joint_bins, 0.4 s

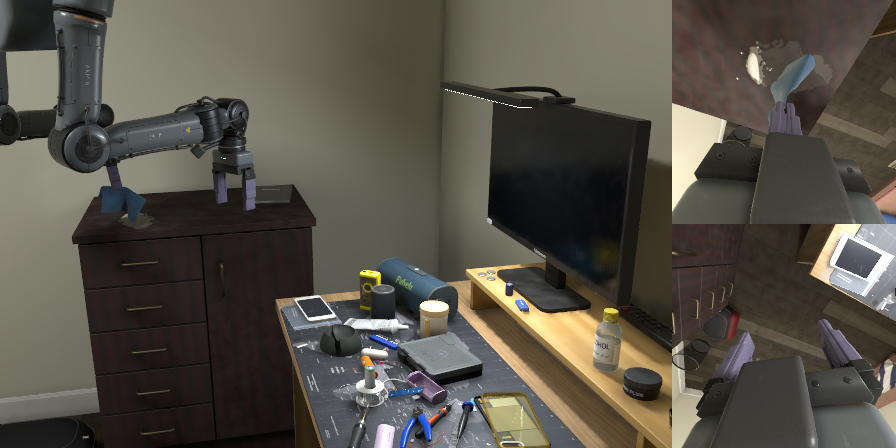R joints -15 -3 4 114 -10 -99 5, 345 -251 148, 0 0 -100, 0 -100 0, 94. L joints -14 -11 24 108 -23 -85 -26, 346 307 104, 13 -6 -99, -39 -92 0, 2. Torso joints 668. Base. Camera -631 -1496 550, 70 66 -28, 68 -73 -2

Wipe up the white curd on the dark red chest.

128 128 128 128 128 128 128 255 136 134 146 100 123 147 117 0 128 128 128 128
